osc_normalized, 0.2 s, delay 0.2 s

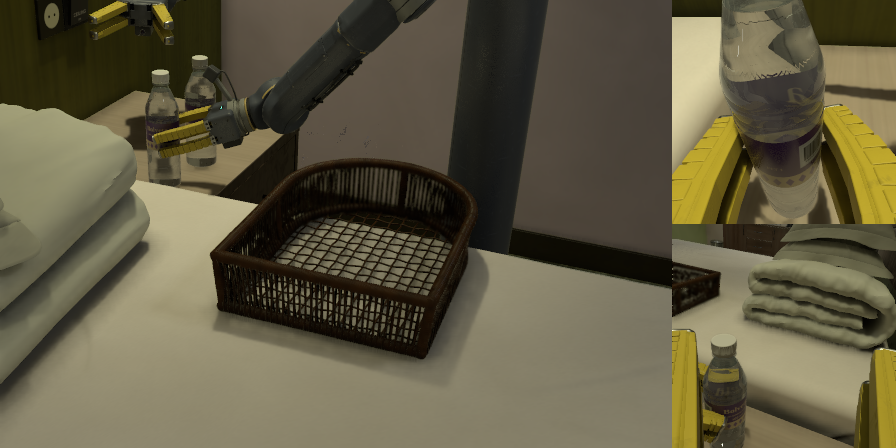R 638 -316 199, 49 87 -7, 87 -49 1, 110. L 621 -199 23, 80 -50 -34, -53 -85 0, 51. Camera 1139 1347 686, -45 -77 -46, -87 48 5

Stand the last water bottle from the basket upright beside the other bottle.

[0.000, 0.000, 0.000, 0.000, 0.000, 0.000, -1.00, -0.001, -0.001, -0.021, 0.000, 0.000, 0.000, 0.28]
